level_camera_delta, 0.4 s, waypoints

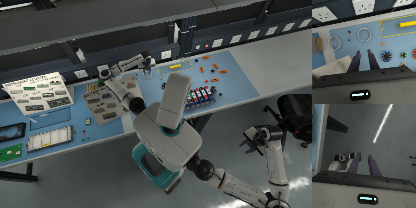R 472 941 230, 1 100 1, 49 0 -87, 33. L -107 1075 903, -5 97 25, 97 -1 24, 28. Base. Camera 2004, -3 87 48, 100 3 0

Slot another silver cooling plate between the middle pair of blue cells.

R500500500500500500500 L404510518500500501500 B500500500
